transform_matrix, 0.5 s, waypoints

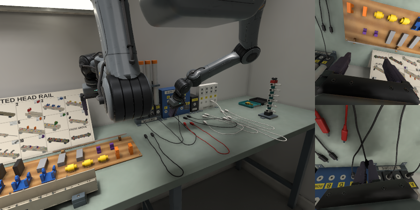R 400 -131 64, 42 10 -90, -23 97 0, 12. L 314 290 203, 25 0 -97, 0 100 0, 94. Base. Camera -411 326 428, 87 -39 -31, -42 -91 -5
right matrix: -0.876 -0.232 0.422 0.400 -0.209 0.973 0.100 -0.131 -0.434 0.000 -0.901 0.064; gripper: 0.012
left matrix: -0.969 -0.002 0.248 0.314 -0.003 1.000 -0.003 0.290 -0.248 -0.004 -0.969 0.203; gripper: 0.094
base: 0.000 0.000 0.000

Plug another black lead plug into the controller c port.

right matrix: -0.899 -0.002 0.438 0.450 -0.004 1.000 -0.003 -0.137 -0.438 -0.004 -0.899 0.066; gripper: 0.000
left matrix: -0.969 -0.002 0.248 0.314 -0.003 1.000 -0.004 0.290 -0.248 -0.004 -0.969 0.203
